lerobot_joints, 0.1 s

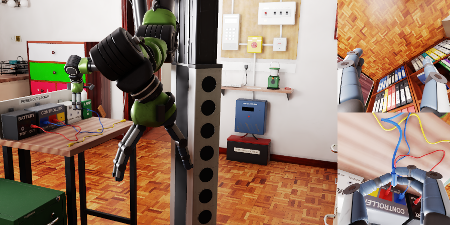R joints 32 -15 106 -39 -80 -103, 303 -436 909, 0 0 -100, 27 96 0, 5, tips 0 -11 126, 12 11 130, -12 11 130. L joints 58 33 61 -36 -113 -67, 316 716 1007, 0 0 -100, -100 0 0, 126, tips 0 75 145, 12 -74 147, -12 -74 147. Torso joints 795. Base. Camera 550 1373 1261, -37 -91 -20, -93 37 1
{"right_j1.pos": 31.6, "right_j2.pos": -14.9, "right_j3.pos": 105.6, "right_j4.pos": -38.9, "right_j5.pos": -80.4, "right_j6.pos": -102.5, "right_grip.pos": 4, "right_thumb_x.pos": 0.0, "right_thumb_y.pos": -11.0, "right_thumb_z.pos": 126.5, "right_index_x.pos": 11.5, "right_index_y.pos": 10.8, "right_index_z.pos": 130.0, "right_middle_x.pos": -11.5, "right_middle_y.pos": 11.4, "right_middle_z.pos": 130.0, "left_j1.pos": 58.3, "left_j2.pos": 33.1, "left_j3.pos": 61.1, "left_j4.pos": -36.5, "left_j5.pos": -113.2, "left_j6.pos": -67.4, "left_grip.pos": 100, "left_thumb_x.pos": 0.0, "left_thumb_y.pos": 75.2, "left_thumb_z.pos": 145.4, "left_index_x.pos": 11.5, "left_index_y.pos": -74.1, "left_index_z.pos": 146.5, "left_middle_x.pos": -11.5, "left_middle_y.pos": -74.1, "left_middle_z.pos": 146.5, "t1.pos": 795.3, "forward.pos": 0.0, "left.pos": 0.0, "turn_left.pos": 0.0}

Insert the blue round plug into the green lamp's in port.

{"right_j1.pos": 44.6, "right_j2.pos": -13.0, "right_j3.pos": 103.5, "right_j4.pos": -39.5, "right_j5.pos": -78.3, "right_j6.pos": -104.5, "right_grip.pos": 0, "right_thumb_x.pos": 0.0, "right_thumb_y.pos": -0.4, "right_thumb_z.pos": 120.4, "right_index_x.pos": 11.5, "right_index_y.pos": 1.2, "right_index_z.pos": 124.5, "right_middle_x.pos": -11.5, "right_middle_y.pos": 1.1, "right_middle_z.pos": 124.6, "left_j1.pos": 58.3, "left_j2.pos": 33.1, "left_j3.pos": 61.0, "left_j4.pos": -36.5, "left_j5.pos": -113.2, "left_j6.pos": -67.3, "left_grip.pos": 100, "left_thumb_x.pos": 0.0, "left_thumb_y.pos": 75.2, "left_thumb_z.pos": 145.4, "left_index_x.pos": 11.5, "left_index_y.pos": -74.1, "left_index_z.pos": 146.5, "left_middle_x.pos": -11.5, "left_middle_y.pos": -74.1, "left_middle_z.pos": 146.5, "t1.pos": 795.3, "forward.pos": 0.1, "left.pos": -0.1, "turn_left.pos": 0.0}
